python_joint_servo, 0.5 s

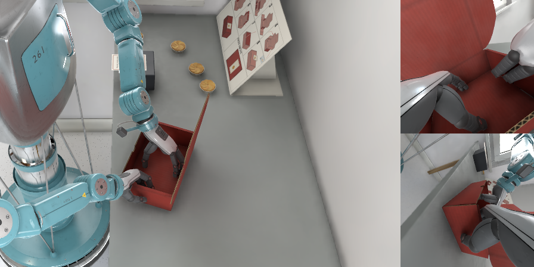R joints 43 47 -91 100 3 -18 2, 409 -140 816, 57 -4 -82, 7 100 1, 5, tips 16 44 120, 21 63 125, 5 64 125. L joints 38 17 -81 84 1 -51 86, 423 -19 797, 0 -28 -96, -100 9 -2, 82, tips 20 -1 125, 21 -95 126, 7 -100 123. Torso joints 406. Base. Camera 568 -755 1956, -4 61 -79, 97 20 11
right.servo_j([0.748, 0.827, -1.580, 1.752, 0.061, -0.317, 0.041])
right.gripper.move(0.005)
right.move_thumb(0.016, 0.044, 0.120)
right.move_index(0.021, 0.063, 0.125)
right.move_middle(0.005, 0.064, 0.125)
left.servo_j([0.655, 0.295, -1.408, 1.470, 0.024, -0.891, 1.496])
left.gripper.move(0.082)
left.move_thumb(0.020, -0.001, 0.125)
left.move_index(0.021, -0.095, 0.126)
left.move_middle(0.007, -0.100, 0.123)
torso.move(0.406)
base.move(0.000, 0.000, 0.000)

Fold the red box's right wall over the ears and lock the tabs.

right.servo_j([0.580, 0.776, -1.430, 1.680, -0.140, -0.296, 0.051])
right.gripper.move(0.000)
right.move_thumb(0.019, 0.055, 0.116)
right.move_index(0.021, 0.056, 0.123)
right.move_middle(0.004, 0.062, 0.124)
left.servo_j([0.644, 0.285, -1.417, 1.425, 0.035, -0.876, 1.494])
left.gripper.move(0.083)
left.move_thumb(0.015, 0.001, 0.125)
left.move_middle(0.004, -0.097, 0.125)
torso.move(0.405)
